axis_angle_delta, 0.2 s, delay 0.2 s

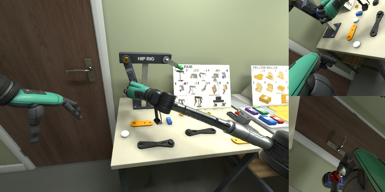R 702 -54 183, 100 -6 -6, 6 100 -2, 13, tips 17 27 107, 18 64 108, 6 45 63, -10 43 56, -22 42 51. L 487 196 159, 0 0 -100, -75 67 0, 96, tips 15 12 123, 21 -106 124, 4 -106 125, -13 -107 122, -28 -104 102. Base. Camera 212 -15 406, 86 -16 -48, -16 -99 4

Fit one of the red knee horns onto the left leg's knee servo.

right position: -0.5 -0.3 0.1; gripper: 1.9; thumb: -0.1 -0.5 0.0; index: -0.1 0.3 0.0; middle: 0.0 0.0 0.1; ring: 0.0 0.0 0.0; little: 0.0 0.0 0.0
left position: 0.0 0.0 0.0
base: 0.0 0.0 0.0
